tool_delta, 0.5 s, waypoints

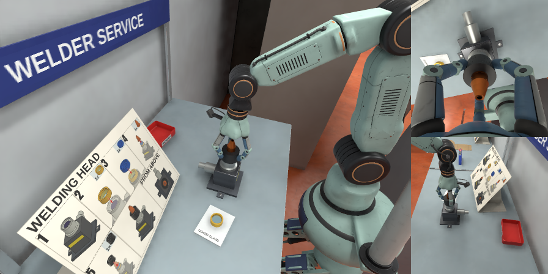R 111 523 561, -1 100 1, 91 0 42, 51, tips 0 -33 146, 29 17 146, -30 16 146. Base. Camera 667, 4 64 77, 100 -6 0

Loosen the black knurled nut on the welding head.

R500500499500500382485t500520493i475485488m526487488
